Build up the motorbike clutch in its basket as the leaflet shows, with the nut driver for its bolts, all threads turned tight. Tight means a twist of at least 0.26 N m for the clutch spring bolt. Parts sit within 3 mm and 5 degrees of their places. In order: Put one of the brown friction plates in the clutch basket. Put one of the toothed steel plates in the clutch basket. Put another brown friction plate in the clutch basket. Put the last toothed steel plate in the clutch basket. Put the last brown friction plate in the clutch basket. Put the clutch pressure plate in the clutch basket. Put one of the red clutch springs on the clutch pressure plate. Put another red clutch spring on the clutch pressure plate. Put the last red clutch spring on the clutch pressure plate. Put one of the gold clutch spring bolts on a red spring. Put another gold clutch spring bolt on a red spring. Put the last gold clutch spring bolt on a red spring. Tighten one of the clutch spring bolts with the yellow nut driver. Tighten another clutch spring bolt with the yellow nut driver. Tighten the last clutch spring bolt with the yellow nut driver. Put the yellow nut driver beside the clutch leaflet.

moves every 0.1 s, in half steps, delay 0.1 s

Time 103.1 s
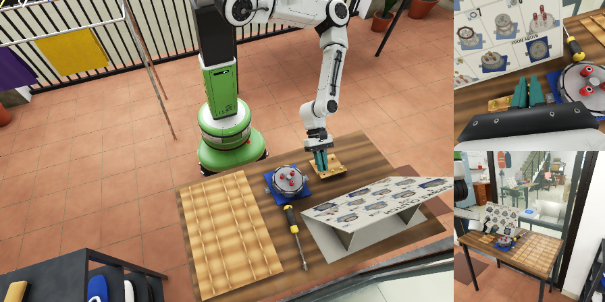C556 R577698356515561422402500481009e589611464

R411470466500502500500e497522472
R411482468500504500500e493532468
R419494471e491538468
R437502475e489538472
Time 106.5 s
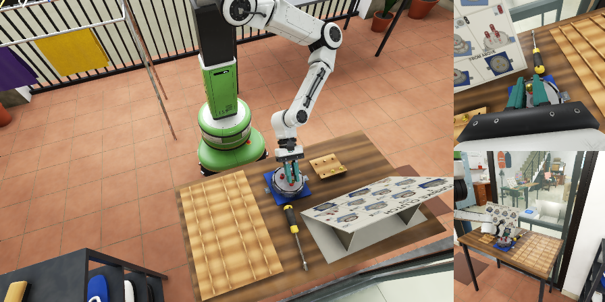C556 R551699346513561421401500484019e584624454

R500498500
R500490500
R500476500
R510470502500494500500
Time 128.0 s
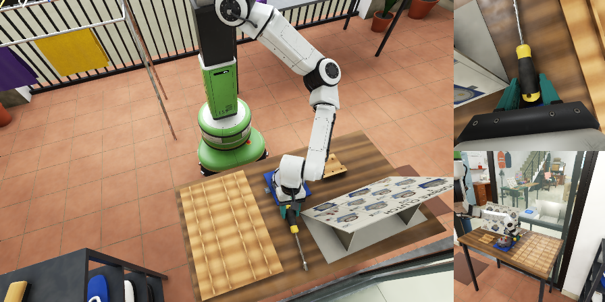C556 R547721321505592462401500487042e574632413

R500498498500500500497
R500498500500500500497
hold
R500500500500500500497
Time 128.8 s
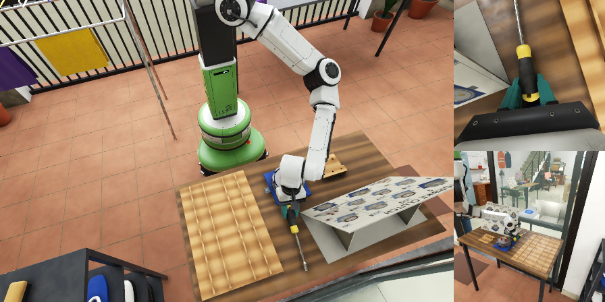C556 R547721321505592461401500487033e574632413

R500492500506500502500
R498478502512500503500
R498466502518498503500
R496456502522500503500
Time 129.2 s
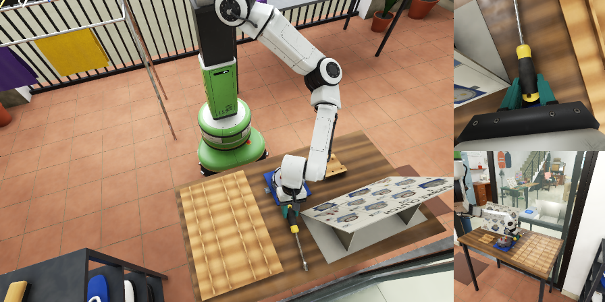C556 R547718322504594467401500486033e575629410

R490448502528496503497
R478444503532490505500
R456440498534478507500
R436440493536464510500
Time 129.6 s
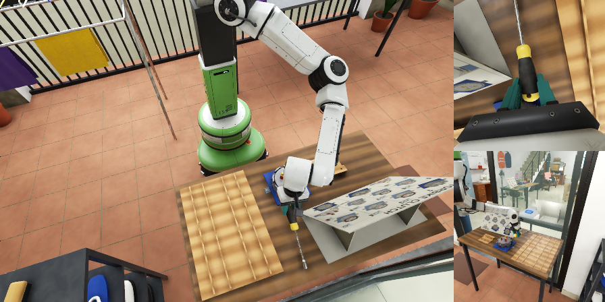C556 R544709322502599484402500483033e575623402

R419438483535450514500
R407438472537436518500
R406440460535424523500
R412442448533414529500e438498441
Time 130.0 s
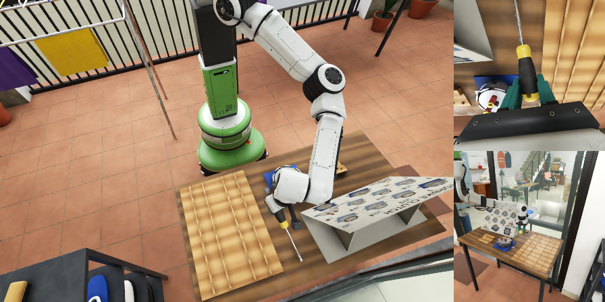C556 R526694318490599514418499443033e561620383

R432446445527408535500e459504466
R456448448520406539500
R484454463514408541500
R507460482508414542500
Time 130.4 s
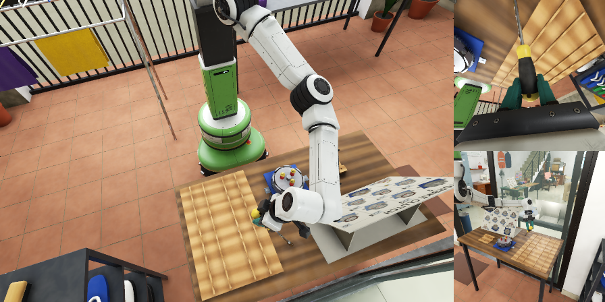C556 R513683307454588513471500404033e557624381

R520466509500424542500
R527472533496434542500e541580630
R528476553492448538500
R525482567490462536500
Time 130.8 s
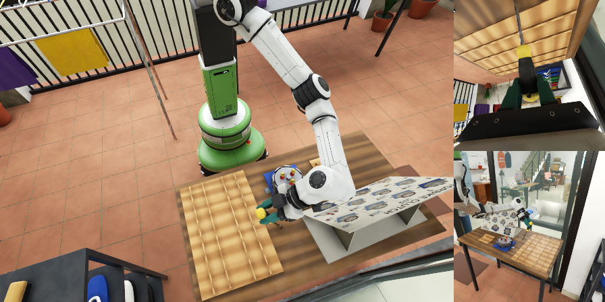C556 R516677309432572486520500402033e563636399

R521488573489478532500
R517494575489490530500
R513498569491498524500
R509502560491500520500e471536561
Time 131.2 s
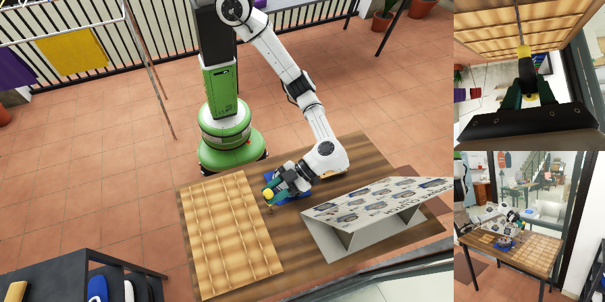C556 R522674325421551466540500408033e558654428

R506504542493502514500
R503506522
R506508510504504498500
R516508511508502488500
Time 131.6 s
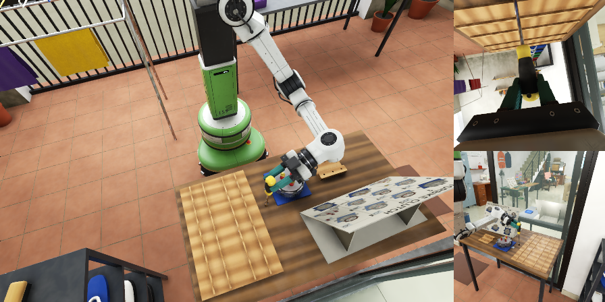C556 R523674332417542463540499408033e555657434

R529510513511502478500
R537512518515502473500
R543514520515502469500
R543516520518502465500
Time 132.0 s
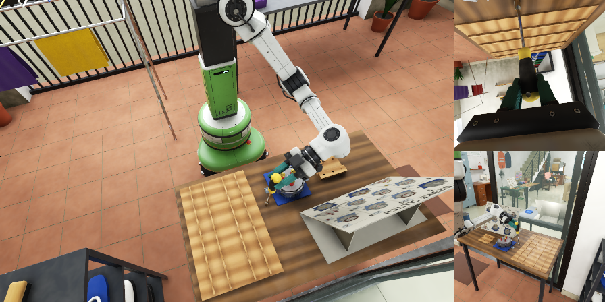C556 R530675335424556467540499408034e562652436

R539516518518502461500
R531516513520502459500e548452490
R522512511518502461500e545452484
R512508507518500463500
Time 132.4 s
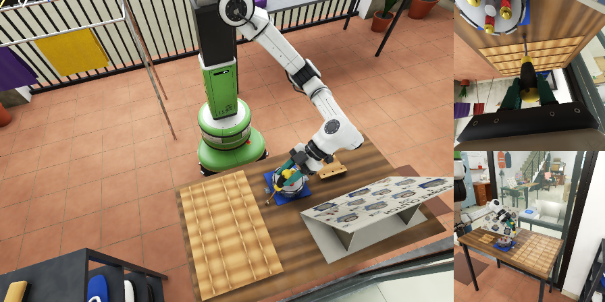C556 R537677338442577475539500408033e571644434

R504504502516500465497
R502502500515500467497
R502502500513500471500
R502500502511502476497
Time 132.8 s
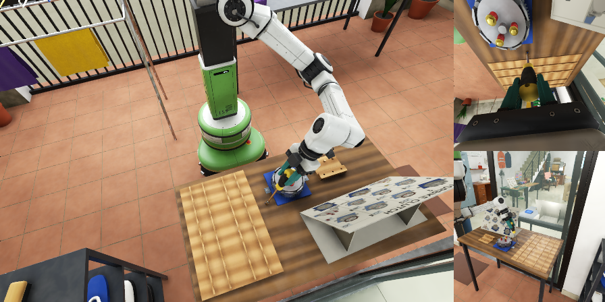C556 R538678339463591484540500408032e576636428

R502500500507502484497
R502500500502500492500
hold
hold
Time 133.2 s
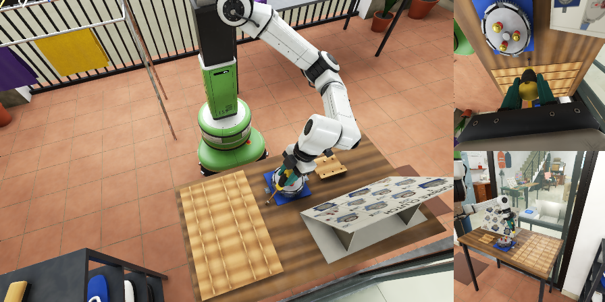C556 R539678339471595488539500408032e577634425

R500500500500500498497
hold
hold
hold
R500476500500500500490
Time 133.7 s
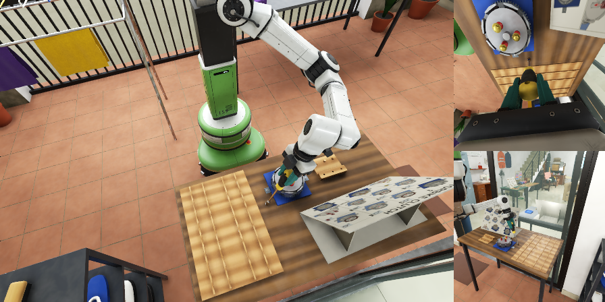C556 R538678339471595488539500408032e577634425

R498452502500494498490
R486440511502462496490e502496502
R471442521504426494500e494510508
R465440519506410494500
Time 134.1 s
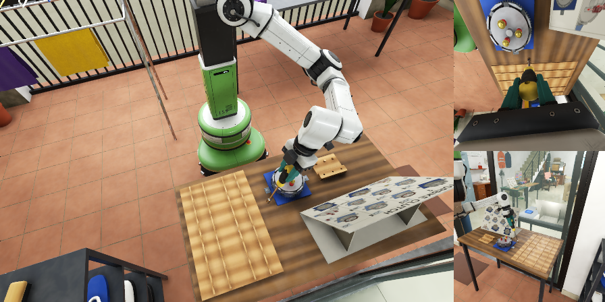C556 R537669340476596484556500417031e578633426

R463440512508406494500
R464440504510404496500
R464440498510400498500
R472446497510398498500e485476421
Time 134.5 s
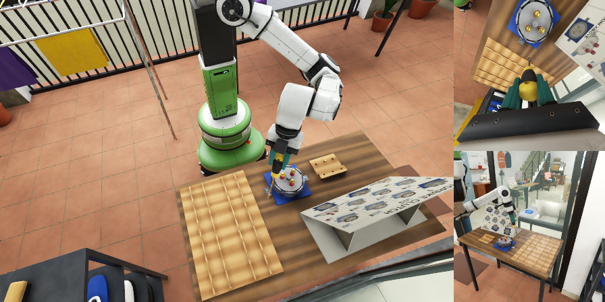C556 R529656342494598479596500472031e575633415

R488462505510398500500e510446442
R507480516510396502500e533424469
R521498523510394506500e542420494
R529508525508392508500e544420510
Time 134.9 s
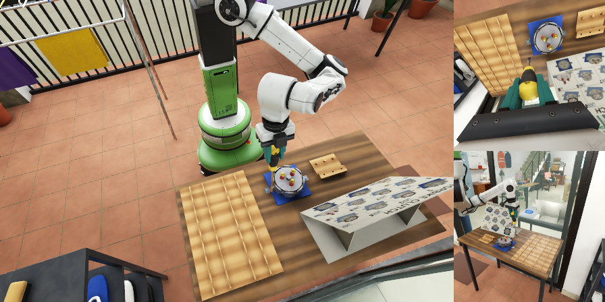C556 R528650344506599486593499536031e577623407

R537510528508390508500e545416522
R543510530506390510500e545412534
R547510534503392512500e540424548
R545508536502404510500e530466557
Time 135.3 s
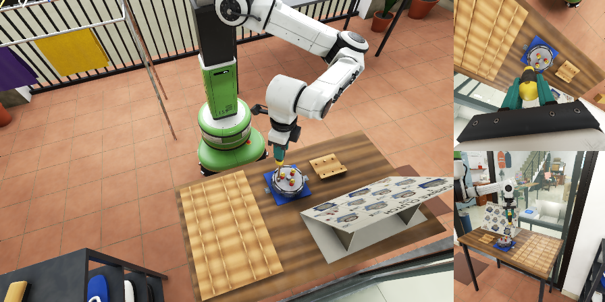C556 R536652350506600498530500595031e588602414

R533506529502444506500
R517504519
R506502510
hold
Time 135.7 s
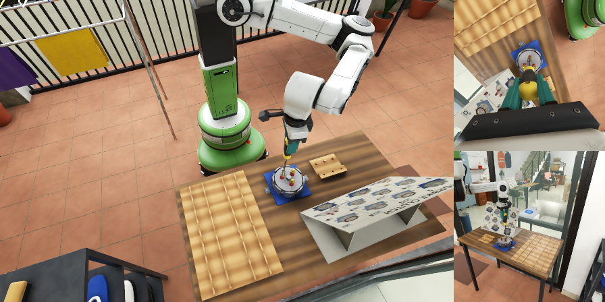C556 R542654356503600500496500600031e590602421

R500498500500500500500
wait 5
R500500502
hold
hold
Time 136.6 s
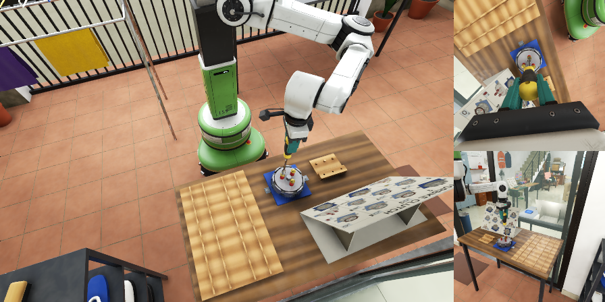C556 R542654356503600500496500600031e591602421

R500500500
R500504500
R500506500
R500506500
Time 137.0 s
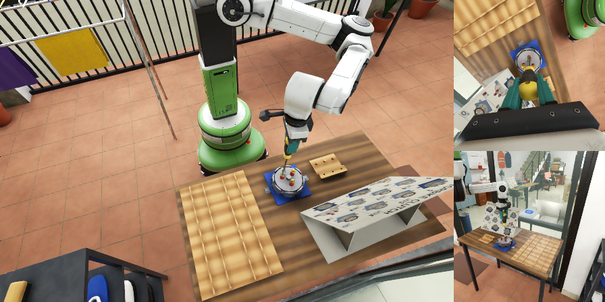C556 R542655356503600500496500600031e590603421

R500506500
R500506500
R500504500
R500502500
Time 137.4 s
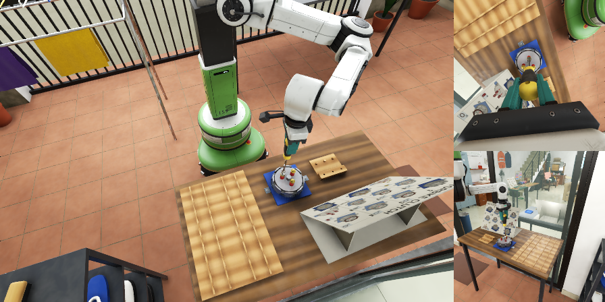C556 R542656356502600500496500600031e590603421

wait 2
R500502500500546498500
R502502502500592498500e508476504
R502502502498612500500
R502502502498614500500e508472508
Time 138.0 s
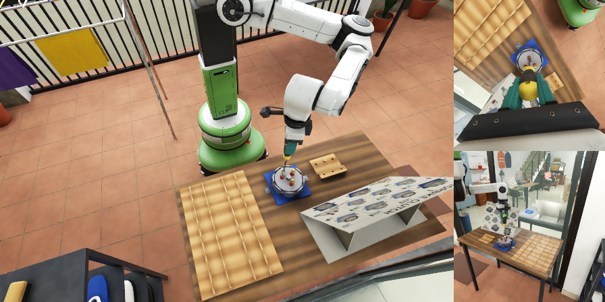C556 R542656356502600500528500596031e591601422

R502502500500614498500
R502502498500614498500
R502502500498614498500e504480504
R502502500498614498500
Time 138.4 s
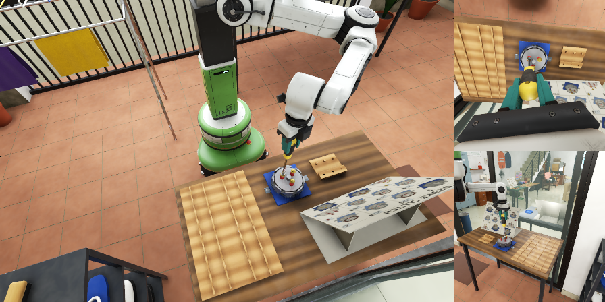C556 R542656356501600498594500535031e592595423

R502502498498614498500
R502502498498614500500e500508506
R502502498498614500500
R502502498498614500500
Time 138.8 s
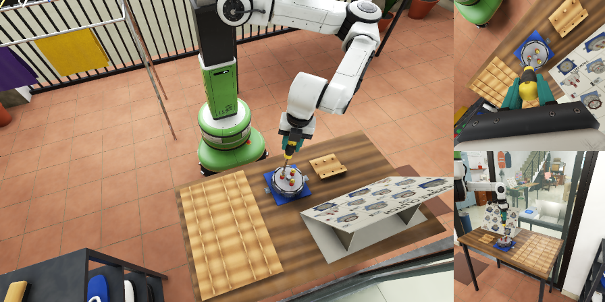C556 R543656356499600498589500454031e593595424

R500502496498614500500
R500502496498614500500e498508498
R498502498498614500500e496518498
R498502498498612500500
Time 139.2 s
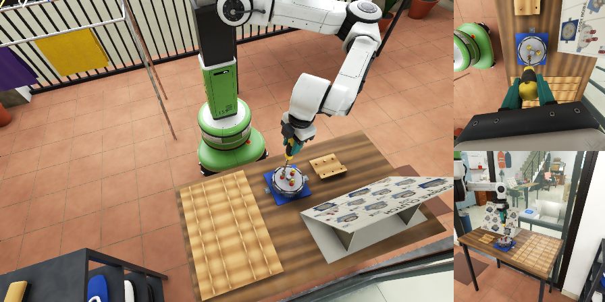C556 R543656356497600500526501403031e592595423

R498502498498612500500
R498502498498614500500
R498502498498614500500
R498502498498614500500
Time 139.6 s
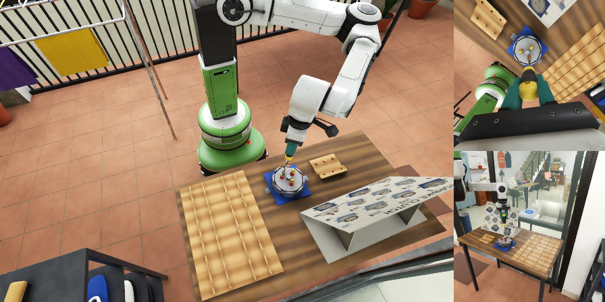C556 R543656355498600502447500415031e592593421

R498502498500614500500e498508494
R498502500500614500500
R498502500498614500500
R498502502498606500500e498502498
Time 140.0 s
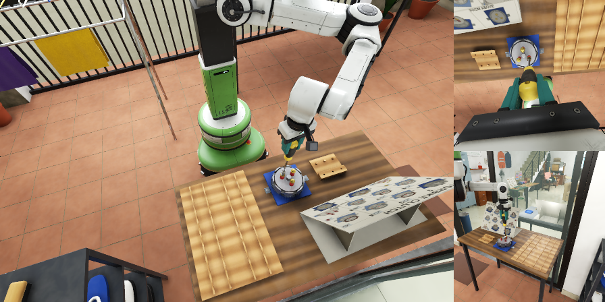C556 R542656355500600503404501472031e592593419

R498502500500568500500
hold
hold
R500502500
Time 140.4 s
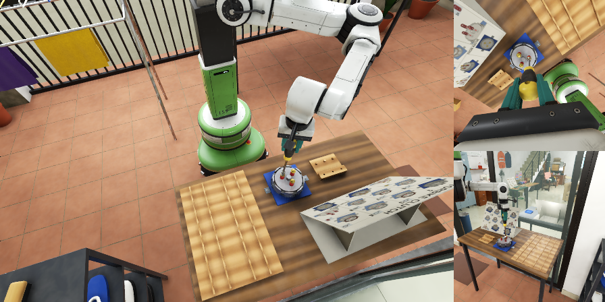C556 R542656355501600503403500523031e592593419

hold
R500498500500500500500
hold
hold
hold
R500500500500500500513
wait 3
